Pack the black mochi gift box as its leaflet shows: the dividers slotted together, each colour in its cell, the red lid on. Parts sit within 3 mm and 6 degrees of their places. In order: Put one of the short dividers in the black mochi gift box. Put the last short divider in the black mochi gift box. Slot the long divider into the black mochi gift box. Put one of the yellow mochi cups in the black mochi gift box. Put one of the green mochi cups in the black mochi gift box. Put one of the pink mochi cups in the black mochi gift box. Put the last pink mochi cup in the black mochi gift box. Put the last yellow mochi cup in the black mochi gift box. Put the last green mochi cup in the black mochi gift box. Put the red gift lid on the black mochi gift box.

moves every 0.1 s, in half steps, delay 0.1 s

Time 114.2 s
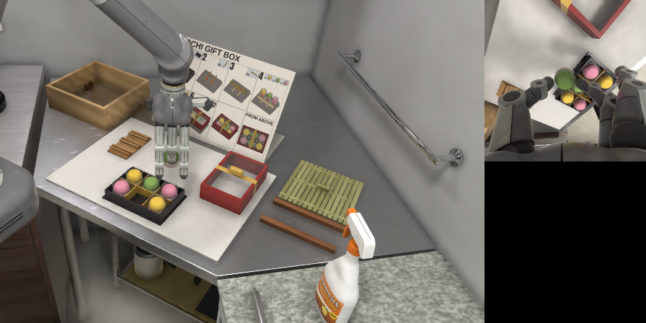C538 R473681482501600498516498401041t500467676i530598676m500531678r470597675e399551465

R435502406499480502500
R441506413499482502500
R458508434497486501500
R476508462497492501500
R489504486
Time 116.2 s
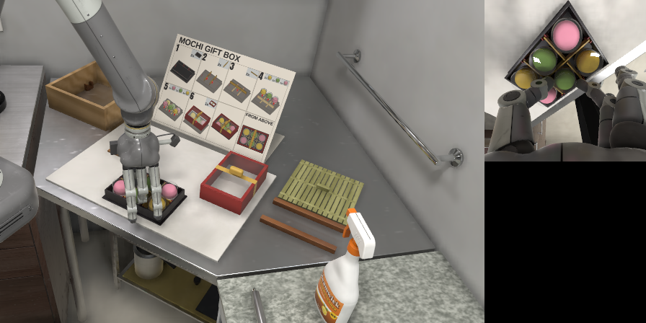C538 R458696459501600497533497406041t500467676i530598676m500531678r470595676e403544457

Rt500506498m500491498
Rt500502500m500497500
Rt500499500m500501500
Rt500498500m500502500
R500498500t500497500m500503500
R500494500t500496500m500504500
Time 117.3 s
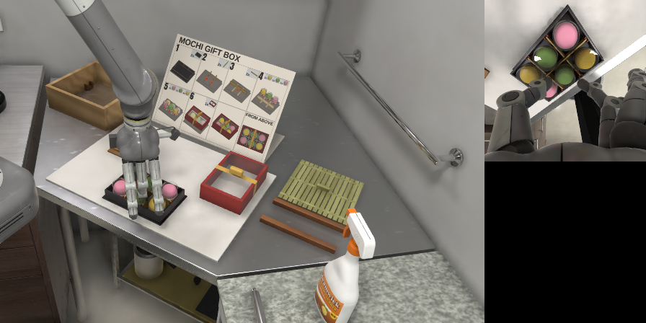C538 R458689459501600497533497406043t500465676i530619661m500532678r470620661e399541452

R573472529498526499500t500503500i500502499m500496500r500501499
R599492539496534500500t500505500m500496500r500501499
R610500544496538500500t500504500m500497501
R612502543498538499500t500501500m500499500
R612500543498538499500t500503499i500499500m500494498r500498502
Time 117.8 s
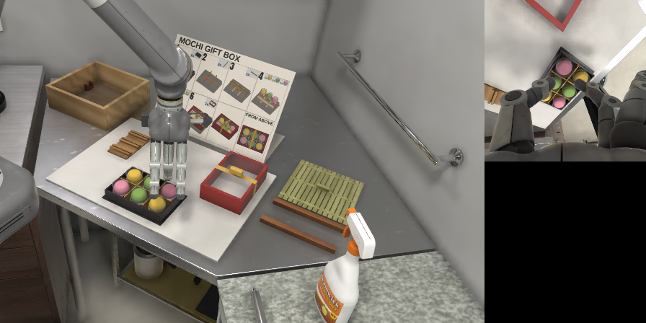C538 R478681468500600494508494401034t500470676i530623658m500527678r470624657e403549462

R612500543498538499500t500501500i500501499m500498500r500501500
R612502543498538499500t500503499i500501499m500495499r500498502
R611504542498538499500t500501501i500504496m500502501r500501499
R605506540500536500500t500501500m500498500r500499500
R577508529501526498500t500500501i500505496m500503501r500503497
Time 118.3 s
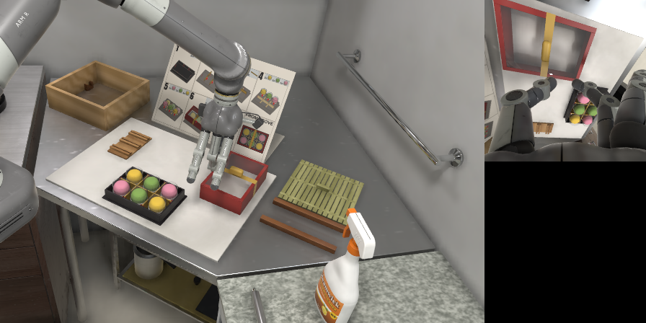C538 R509682480497600491472490405027t500472675i530621661m500523677r470622659e423570474

R545508516501516498500i500503497r500504496
R518504508i500505496r500505496
R505500503i500502498r500505496
hold
Rr500501499
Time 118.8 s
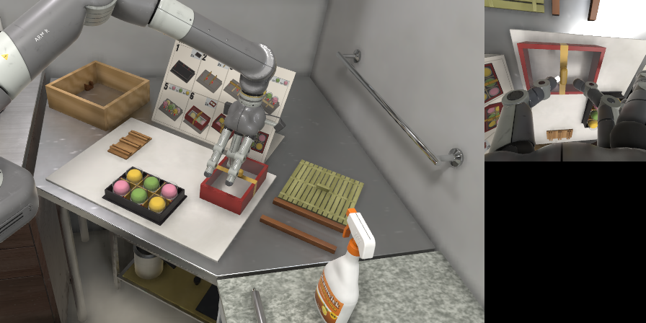C538 R520684484496599491458490410030t500472676i530624657m500525678r470624658e432580474

R500500500501500498500r500501499
hold
hold
R500506500
R502516501
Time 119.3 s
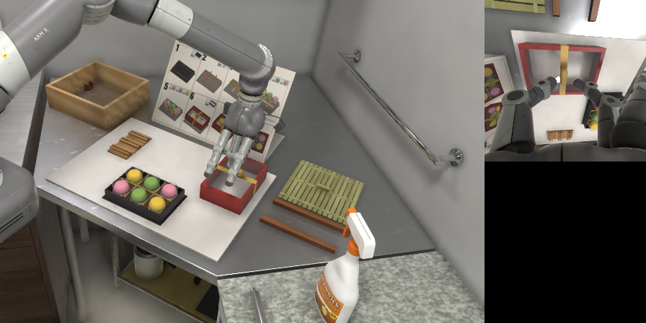C538 R521683484496600492458491410030t500472676i530625657m500525678r470623658e432580474

R502526501
R500530500
R500524500502500501500
R498516499t500505500m500496500r500501499
Rt500508500m500492500
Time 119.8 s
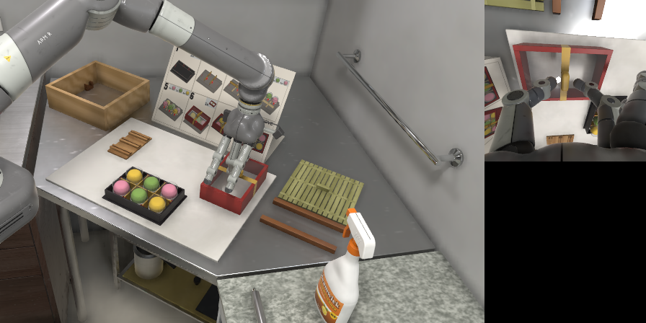C538 R521690484496600492458491410030t500472676i530625657m500525678r470623658e434583475

R500502500t500504498i500499501m500494498r500500499
Rt500509497i500493506m500486495r500498502
Rt500514495m500480492r500494505
Rt500514496i500492506m500481493r500493506
R500496500t500512496i500492506m500484494r500492506
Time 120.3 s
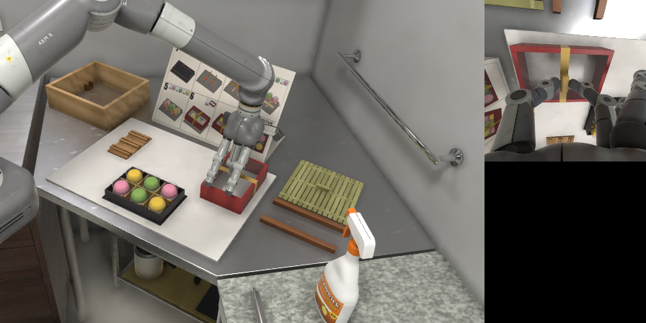C538 R521691484496600492458491409011t500480674i530620661m500515676r470619662e434583475

R500488500i500492506r500494504
R500474500t500512496i500492505m500483493r500495503
R498448499i500492505r500495503
R493428497500496500500i500492505r500493504
R477438494500484500500i500492505r500493504
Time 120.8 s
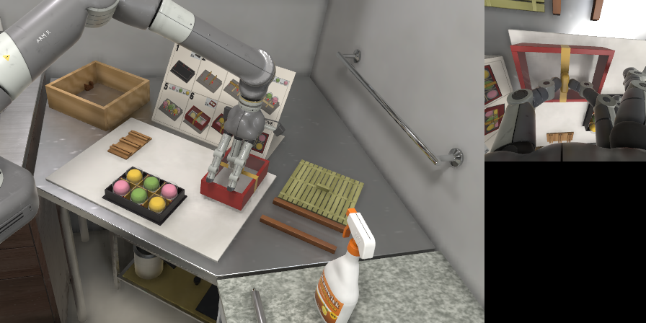C538 R521685484496600492458491409010t500481675i530608670m500515676r470608670e433580474

R458462487500470500500i500492504m500482493r500494503
R444482483497458501500r500495503
R436494481497452501500i500496502r500495502
R432498480499450502500t500512495i500496502
R432498480500450500500
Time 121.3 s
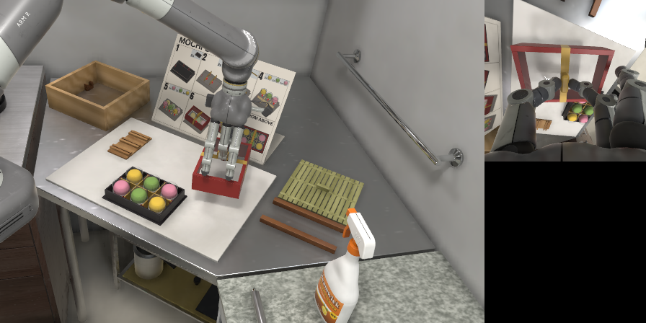C538 R509675481499600491488491401010t500481675i530598675m500515676r470599675e421565470

R433498478500452500500r500497501
R432498480499452502500
R432500480499450502500
R434500481498450499500
R432498480498452499500
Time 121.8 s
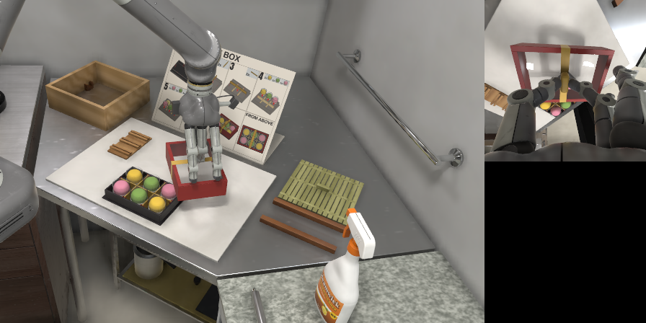C538 R490675475503600492536492407010t500481675i530595677m500515676r470595676e409550461

R432498480499452502500
R435498479499452502500
R435500479499452502500
R433502478499452502500
R439504481500454500500
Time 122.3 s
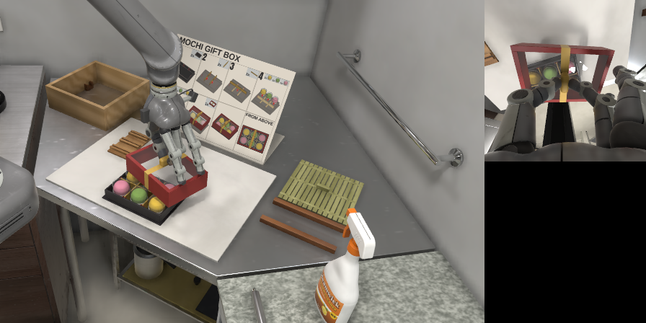C538 R472675469506600494574491434010t500481675i530595677m500515676r470595676e401538448

R456506486499468502500
R474508490499482502500
R488506497499492502500
hold
hold
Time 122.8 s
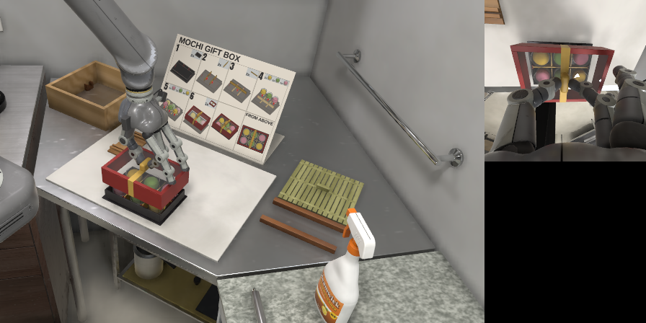C538 R461677466507600496590492456010t500481675i530595677m500515676r470595676e398533440

hold
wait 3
R499500502
R497504503498498499500
R497508503
R497510501
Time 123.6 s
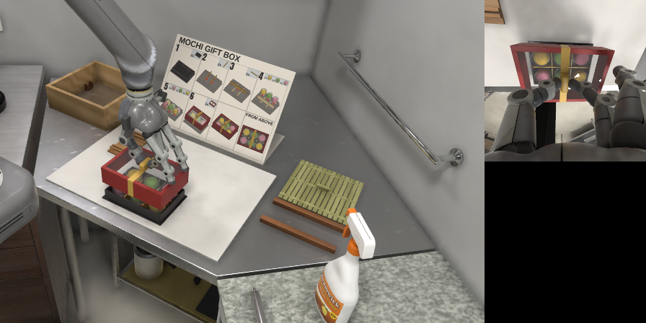C538 R461677466507600495590491457010t500481675i530595677m500515676r470595676e398533441

R500510500
R500510500
R500510500
R500510500
R500508500
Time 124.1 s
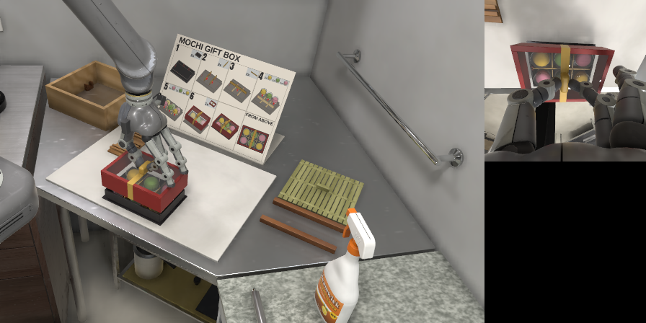C538 R461680466507600495590491457010t500481675i530595677m500515676r470595676e399535443

R500508500
R498510499
R499510497
R501508498501500498500
R500508500
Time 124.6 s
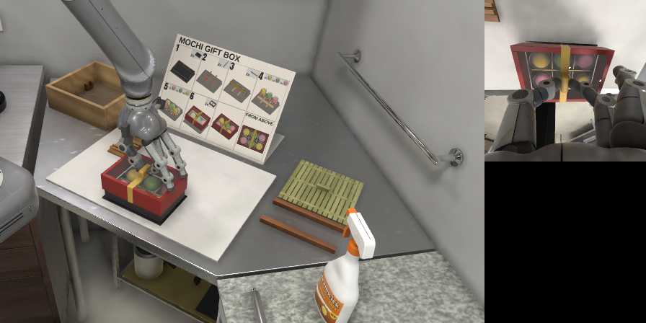C538 R460683466507600495590491457010t500481675i530595677m500515676r470595676e400536445

R500510500
R500510500
R500510500
R500508500
R500508500
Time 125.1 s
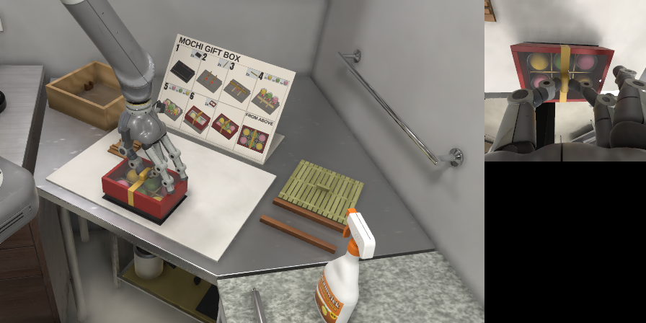C538 R461686466508600495590491457010t500481675i530595677m500515676r470595676e401537447

R500510500
R498510499
R500508500
R501508498
R500510500
